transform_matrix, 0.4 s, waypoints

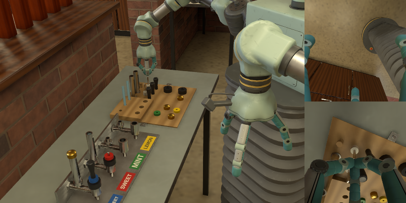R 146 -732 83, 0 0 -100, -54 84 0, 0, tips 0 -9 142, 6 2 141, -6 2 141. L 399 213 354, 0 0 -100, 0 -100 0, 142, tips 0 82 147, 71 -41 147, -71 -41 147. Base. Camera 862 665 849, -40 -76 -51, -87 50 -6
right matrix: -0.844 -0.536 0.000 0.146 -0.536 0.844 0.000 -0.732 0.000 0.000 -1.000 0.083; gripper: 0.000; thumb: 0.000 -0.009 0.142; index: 0.006 0.002 0.141; middle: -0.006 0.002 0.141
left matrix: 1.000 0.003 -0.002 0.399 0.003 -1.000 0.000 0.213 -0.002 0.000 -1.000 0.354; gripper: 0.142; thumb: 0.000 0.082 0.147; index: 0.071 -0.041 0.147; middle: -0.071 -0.041 0.147
base: 0.000 0.000 0.000

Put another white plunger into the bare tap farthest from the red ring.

right matrix: -0.844 -0.536 0.000 0.149 -0.536 0.844 0.000 -0.730 0.000 0.000 -1.000 0.048; gripper: 0.020; thumb: 0.000 -0.018 0.147; index: 0.016 0.009 0.147; middle: -0.016 0.009 0.147
left matrix: 1.000 0.003 -0.002 0.399 0.003 -1.000 -0.001 0.213 -0.002 0.001 -1.000 0.354
